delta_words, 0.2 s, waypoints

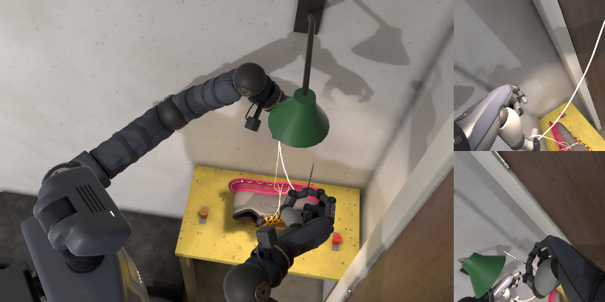R 156 741 408, 6 19 98, 100 3 -7, 0, tips 18 39 107, 20 51 108, 7 45 63, -10 43 56, -22 41 51. L 184 928 642, 14 99 -3, -98 14 17, 37, tips 15 -11 114, 15 -83 114, 6 -44 74, -10 -41 66, -22 -39 59. Base. Camera 1487, 1 83 55, 100 -1 0

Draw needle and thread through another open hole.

R right 0t502513491i501490493m500500500r500500500l501499501 L close 1t495499504i500500500m500500499r500500500l500499500 B500500500
